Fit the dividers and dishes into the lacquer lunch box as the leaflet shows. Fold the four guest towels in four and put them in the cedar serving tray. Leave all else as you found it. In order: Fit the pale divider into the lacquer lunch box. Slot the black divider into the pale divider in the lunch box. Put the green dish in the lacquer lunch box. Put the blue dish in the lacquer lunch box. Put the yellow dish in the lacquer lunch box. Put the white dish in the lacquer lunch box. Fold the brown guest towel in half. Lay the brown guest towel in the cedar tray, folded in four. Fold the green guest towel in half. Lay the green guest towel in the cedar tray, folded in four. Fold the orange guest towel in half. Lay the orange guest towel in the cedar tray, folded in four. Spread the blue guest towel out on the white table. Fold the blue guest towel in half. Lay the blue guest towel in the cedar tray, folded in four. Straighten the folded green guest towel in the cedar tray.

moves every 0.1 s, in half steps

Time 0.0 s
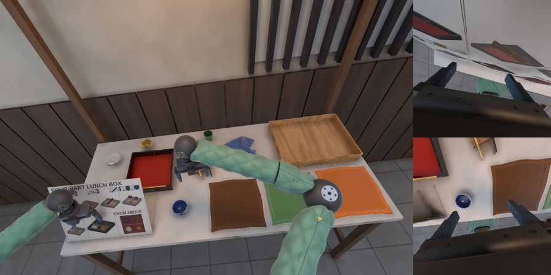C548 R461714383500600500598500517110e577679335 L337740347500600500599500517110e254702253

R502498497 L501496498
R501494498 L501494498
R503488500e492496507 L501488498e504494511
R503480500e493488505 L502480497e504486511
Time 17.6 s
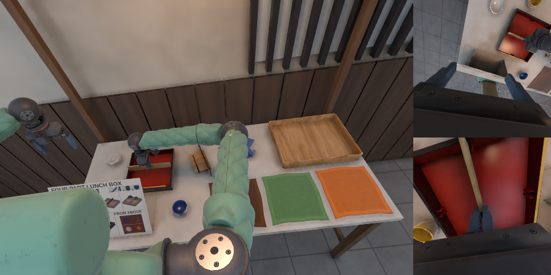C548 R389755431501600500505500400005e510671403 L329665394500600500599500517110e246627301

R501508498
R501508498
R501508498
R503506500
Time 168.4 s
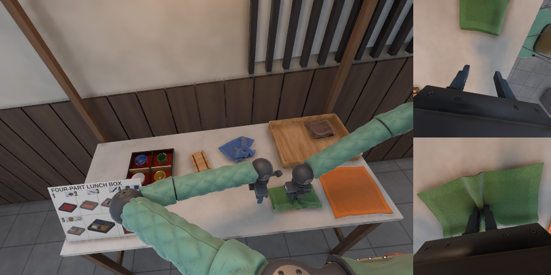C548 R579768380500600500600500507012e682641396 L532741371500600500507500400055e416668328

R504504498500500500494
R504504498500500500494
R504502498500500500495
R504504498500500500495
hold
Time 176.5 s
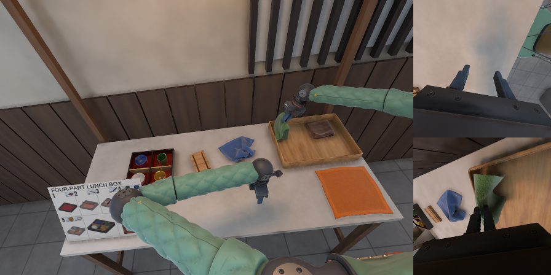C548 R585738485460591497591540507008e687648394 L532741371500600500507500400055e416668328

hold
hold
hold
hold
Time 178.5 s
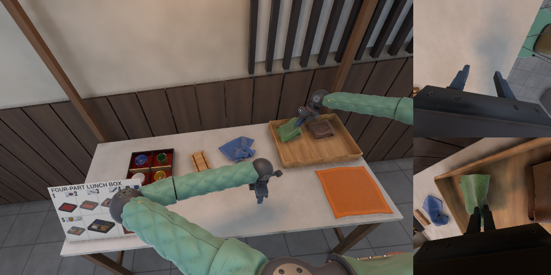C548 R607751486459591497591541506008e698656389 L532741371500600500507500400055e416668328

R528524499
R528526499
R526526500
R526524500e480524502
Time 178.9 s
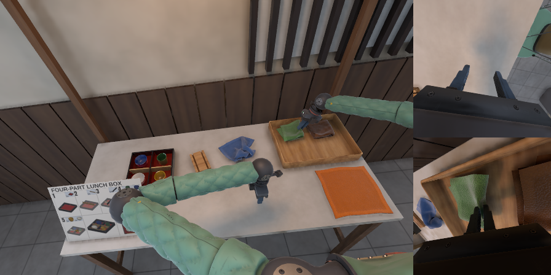C548 R612757486459591497591541506008e699660387 L533741371500600500507500400055e416668328

R526524500e479522504
R520518500
R512512497
hold
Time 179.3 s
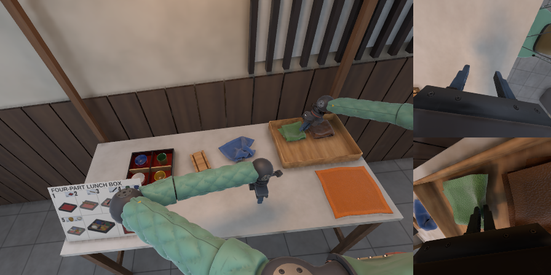C548 R616761487459591497591541506008e700661387 L533741371500600500507500400055e416668328

R502498497
hold
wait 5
R501496498500500500518
hold
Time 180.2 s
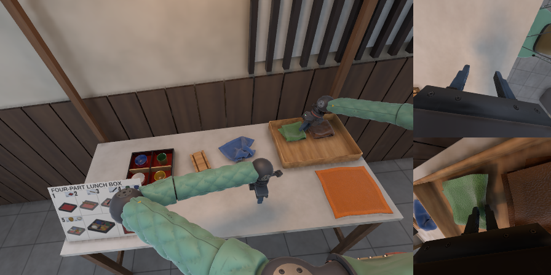C548 R616761487459591497591541506025e700661387 L533741371500600500507500400055e416668328

hold
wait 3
R512488497
R522478497501500498500
R524458499502500494500
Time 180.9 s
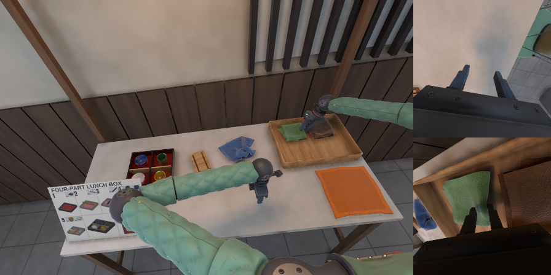C548 R618759487460591497591540506026e701660386 L533741371500600500507500400055e416668328

R518442496501502488500
R516432492500506484500
R512436481498508483510
R511448463499512479500
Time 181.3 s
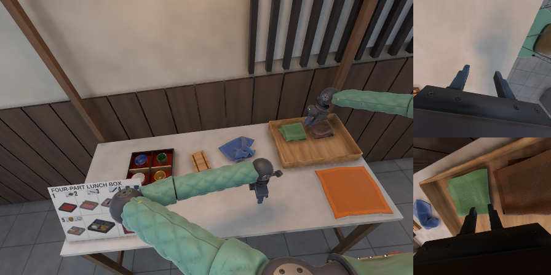C548 R621747485469595499595531502035e706649386 L533741371500600500507500400055e416668328

R514464447499514476510
R516470441499516476500e503450502
R515470438497516478508e502450501
R514470437497516478500e499454502
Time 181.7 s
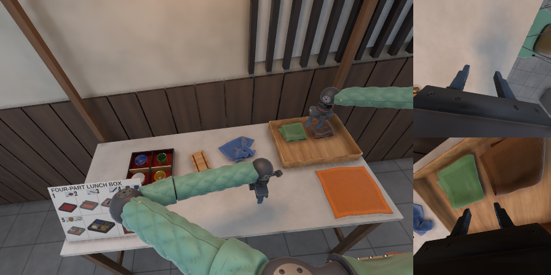C548 R624740473486599501599514491053e710636385 L533741371500600500507500400055e416667328

R513474439497516478504
R510478452499512482500
R509484466499508489500
R506492482498504493500
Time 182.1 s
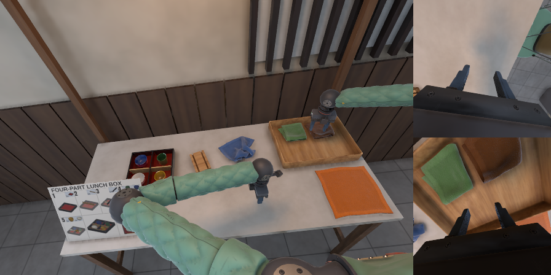C548 R626736463499600501598501482057e712628384 L532741371500600500507500400055e416668328

R502494494
hold
hold
R510498485500508500500 L518498499
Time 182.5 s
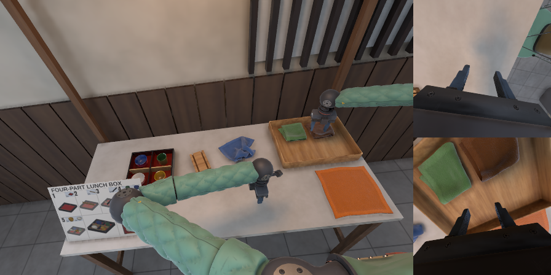C548 R626736463500600500598500481057e712627384 L533741371500600500507500400055e416668328

R519498469500516500500 L538498504
R533500455500524500500 L561498507
R542502444500530500500 L577500509
R544502438499532502500e541496474 L584502510
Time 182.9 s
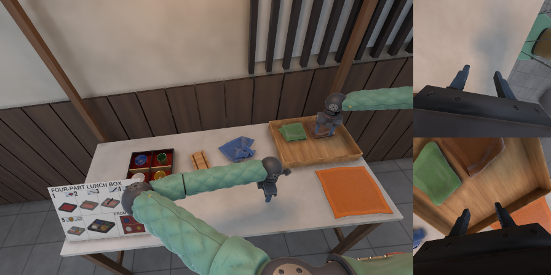C548 R632736455500600500594500465057e720626379 L544741373500600500507500400055e424672337

R545502436499534502500 L585502511
R543500439500534500500 L581500510
R544500435500534500500 L581500510e575520564
R539500437500532500500 L579500509
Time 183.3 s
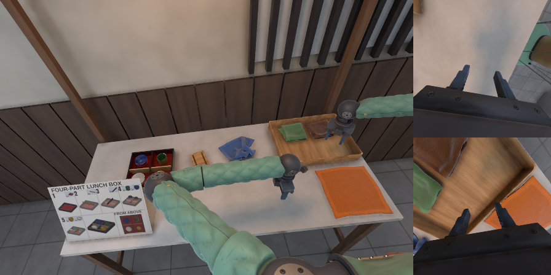C548 R641737441500600501582500443057e731624371 L561742376500600500507500400055e439678351

R539500437500534500500 L581500510
R541500438500534500500 L580502512
R541500438498532499500e536502467 L580502512
R538500438498532499500e532504469 L578500511
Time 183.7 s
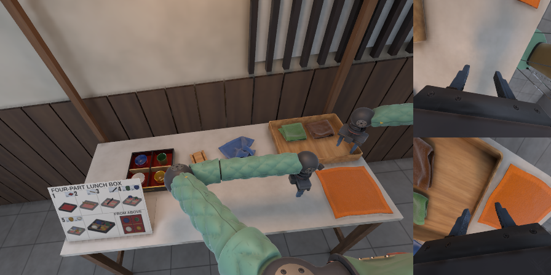C548 R650738429500600501566501425057e741624362 L579743378500600500507500400055e454682362

R539500437500534500500 L578500511
R539500437500534500500e548528452 L578500511
R541500435500534500500e545538449 L579502509
R541502438498534499500 L579500509e581510536
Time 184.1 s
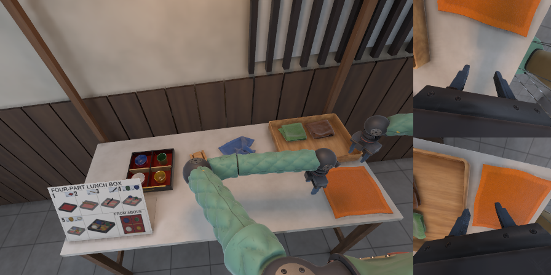C548 R659739415500600501544501410057e753627350 L597743381500600500507500400055e471685370

R540502440498532499500 L577502509
R536498442500532500500 L576498514
R535508439500534500500 L574508510
R529512447500534500500 L569510509502500501500
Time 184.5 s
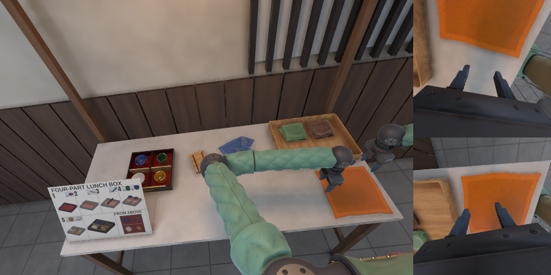C548 R668740403500600501521501402057e761629338 L613745384500600499507499400055e487687375

R526522451500530500500 L561518507
R520544455500518500500 L554534509
R515564458 L548550510
R506578467 L535562507
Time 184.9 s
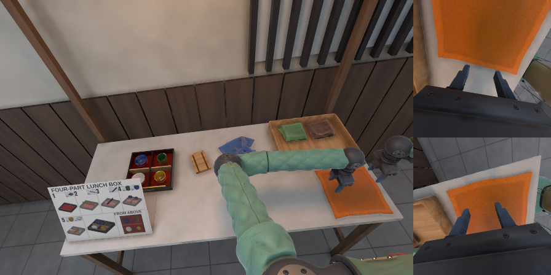C548 R673749394500600501507501400057e765634332 L626752386499600500507500400055e500692377

R500582474 L525564504
R495562483500500500500 L516550502
R496540489e493534509 L509532502
R496516492 L503514500501500498500
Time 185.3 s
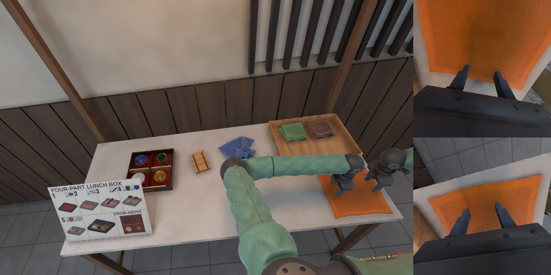C548 R673763390500600500507500400057e764641334 L630764387499600500507500400055e505697375

hold
L498496496
hold
hold
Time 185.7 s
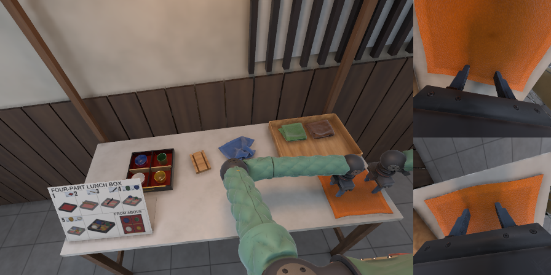C548 R673764390500600500507500400057e764642333 L630764387500600500507500400055e505697375

hold
R497498500 L497498498
R496498499 L494498498
hold
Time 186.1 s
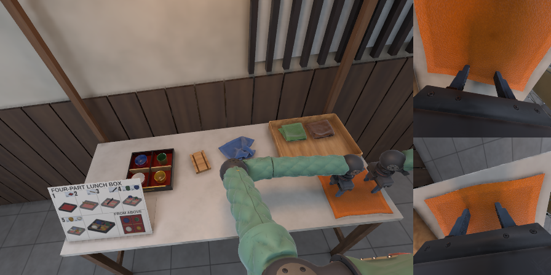C548 R672765390500600500507500400057e764642334 L630764387500600500507500400055e505697375

hold
hold
R498500499 L498500499
R498504499 L499506502
R497510500 L499512502
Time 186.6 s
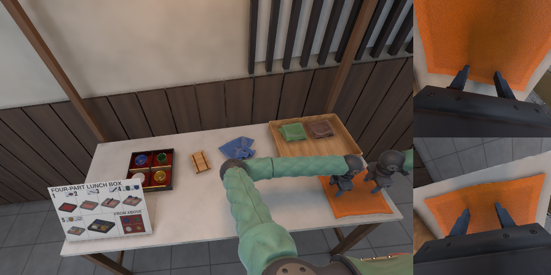C548 R672765390500600500507500400057e763643334 L630765387500600500507500400055e505698375

R496514499 L499514502
R497510498498500499500 L497512500e507502501
R498506499 L497506500
hold
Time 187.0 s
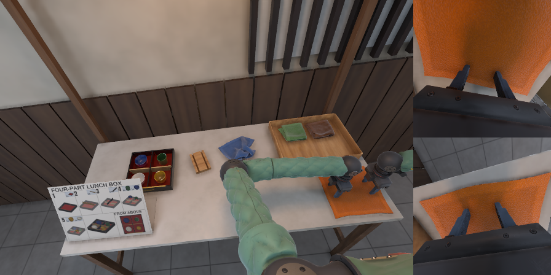C548 R672768390500600500507500400057e762644336 L629768388499600500507500400055e505698374

R498498496
hold
hold
hold
L498498499
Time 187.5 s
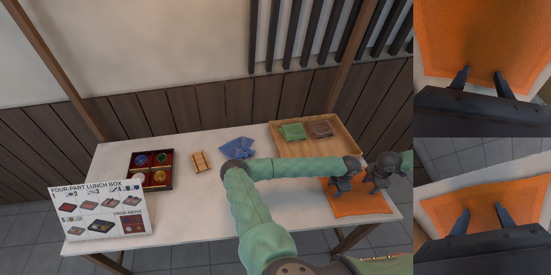C548 R672768390500600500507500400057e762644336 L629768388500600500507500400055e505698374

R498498499
R498500499 L498500499
R498502499 L500502497
R497502498 L500504497
R498502496 L498504499
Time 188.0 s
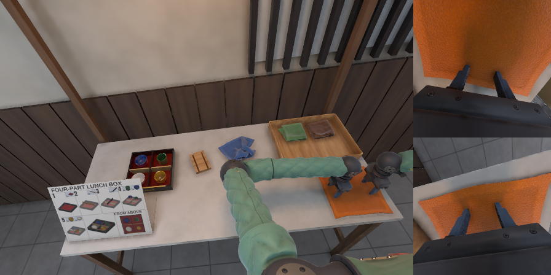C548 R672769390500600500507500400057e762644336 L630769388500600500507500400055e505698374

R500502497
hold
hold
R498502499
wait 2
R500502497500500500490 L497504498500500500493
R500502497500500500490 L498502499
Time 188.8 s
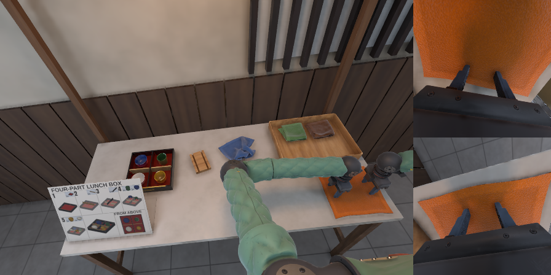C548 R672769390500600500507500400057e762644336 L630769388500600500507500400055e505699374

R498502499500500500490
hold
R500502497500500500504
hold
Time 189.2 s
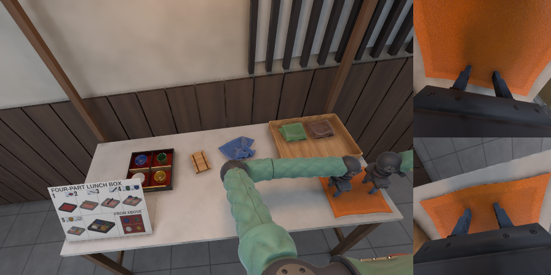C548 R672769390500600500507500400051e762644336 L630769388500600500507500400048e505699374

R500502497501500498492 L497502498501500498495
hold
R500502497500500500500
hold
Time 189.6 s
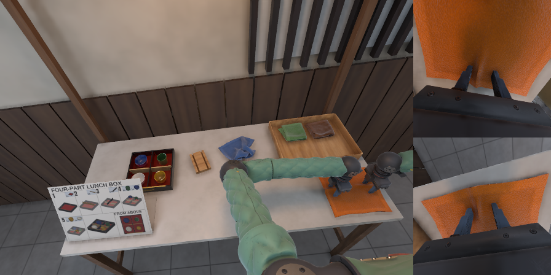C548 R672769390500600500507500400043e762644336 L630769388500600500507500400043e505699374

hold
hold
R500502497500500500495 L497502498500500500494
hold
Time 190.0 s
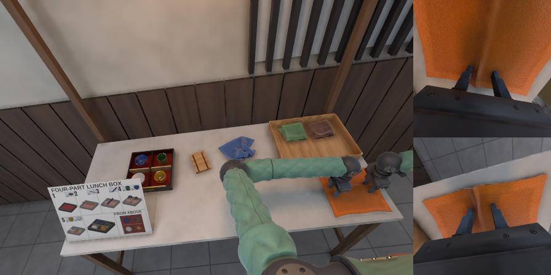C548 R672769390500600500507500400038e762644336 L630769388500600500507500400043e505699374

hold
L498504499
hold
L497502498
R498502499
hold
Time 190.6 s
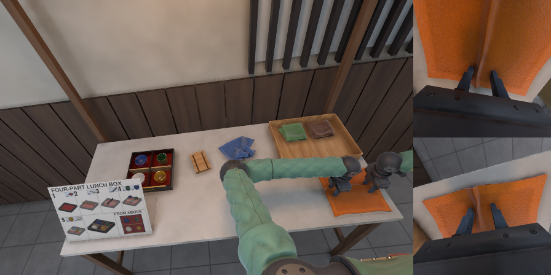C548 R672769390500600500507500400038e762644336 L630769388500600500507500400037e505699374

R498502499501500498494 L497502498500500500494
hold
R498502496
hold
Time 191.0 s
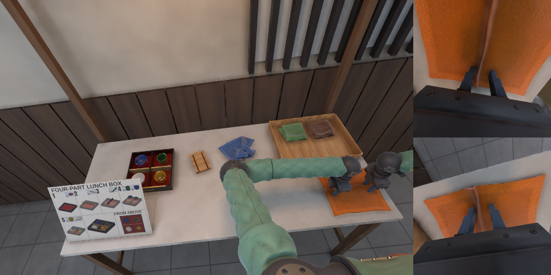C548 R672769390500600500507500400032e762644336 L630769388501600500507500400031e505699374

R500502497500500500494 L498504499499500502495
hold
L497502498
hold
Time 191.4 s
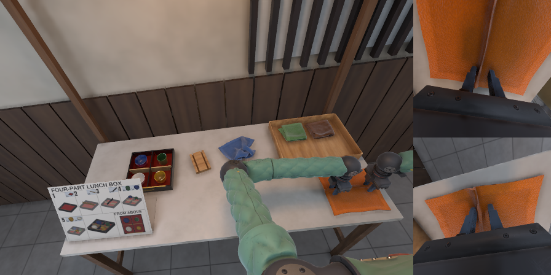C548 R672769390500600500507500400026e762644336 L630769388500600500507500400027e505699374

R498502499500500500495 L498502499500500500494
hold
hold
hold
R500500497500500500493 L497504498501500498494
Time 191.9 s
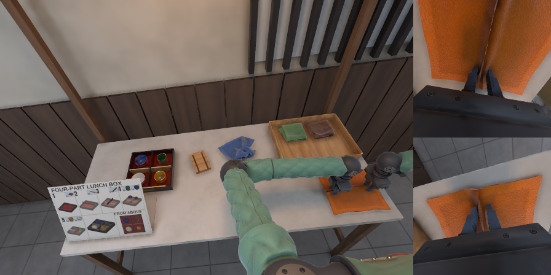C548 R672769390500600500507500400015e762644336 L630769388500600499507499400015e505699374

R500502497
L497502498
hold
R500502497500500500495 L498502499502500501495
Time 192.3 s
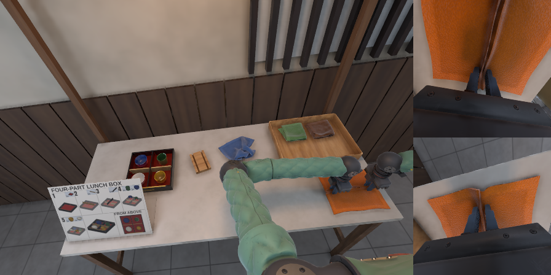C548 R672769390500600500507500400010e762644336 L630769388501600500507500400011e505699374

hold
hold
L497504498
R498502499500502500497 L497502498500500500496
R498502499500502500497
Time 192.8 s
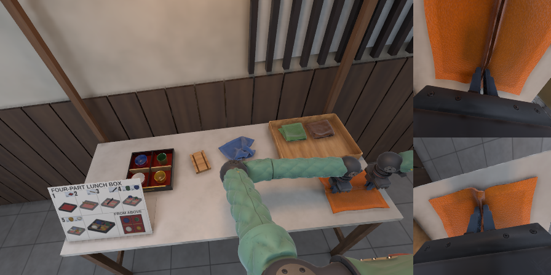C548 R672769390500600500507500400007e762644336 L630769388500600500507500400007e505699374

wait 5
L497504498
hold
hold
L497502500
hold
hold
L497504498
hold
L497502498
hold
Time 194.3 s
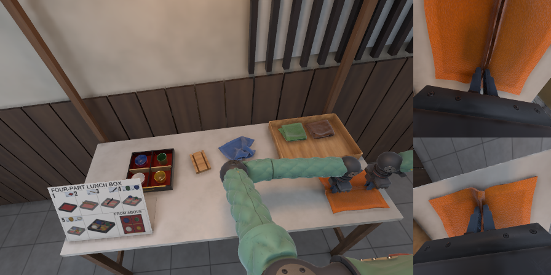C548 R672769390500600500506500400007e762644336 L630769388500600500507500400007e505699374

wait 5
L497504498
hold
hold
L497502498
hold
hold
hold
L497504498
hold
L497502498
hold
hold
hold
hold
L497504498
hold
L497502498
hold
hold
hold
L497504498
hold
L497502498
hold
hold
hold
hold
L497504498
hold
hold
L497502498
hold
hold
hold
L497504498
hold
hold
hold
R500490497 L497492498
R500478497501498498500 L497480498499500502500
R498462499 L497462498
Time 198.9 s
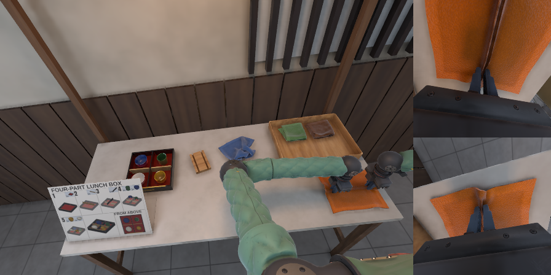C548 R672767390500600500507500400007e763644335 L630767388500600500507500400007e505698374

R498448499 L497448498
R497444500 L496444499
R498444503 L496444502
R498446509e499482502 L495444509
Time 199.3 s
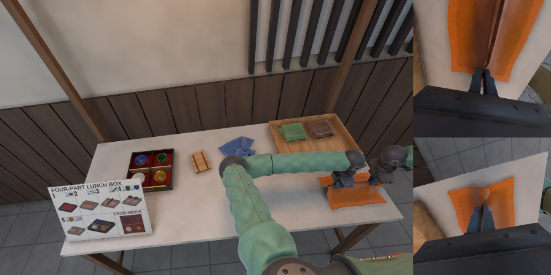C548 R672756391500600500507500400007e765640331 L629756388500600500507500400007e504694376

R499448512e500478503 L497448513
R496448518 L498450516
R498450519 L495450519
R496450525 L495450526
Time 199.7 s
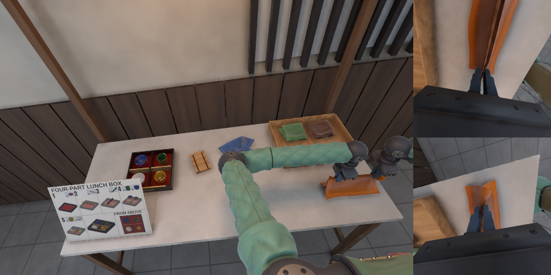C548 R672746395500600500507500400007e766636330 L629746392500600500507500400007e503689379

R496456530 L495458529
R496468538 L496466538
R495476545 L494476543e509476512
R496484550 L492486549
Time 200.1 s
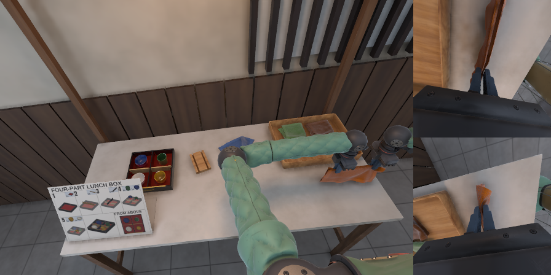C548 R671739403500600500507500400007e764634333 L628739400500600500507500400007e504684381

R494490549e476494540 L494490549
R496494538e478496534 L496494538500500500500
R497494523e486496524 L495494522
Re489502517 L497494508
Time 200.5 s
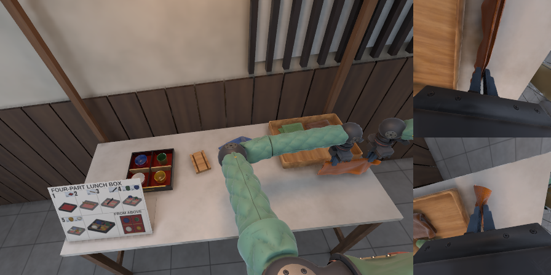C548 R670738411500600500507500400007e761633338 L628738409500600499507499400007e504681382

R499494502
R500496497
L498498499
hold
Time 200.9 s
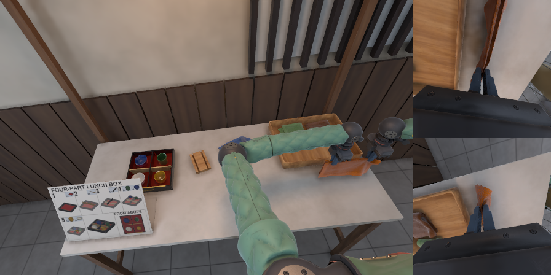C548 R670738412500600500507500400007e761633339 L628738409500600500507500400007e504681382

hold
hold
hold
hold
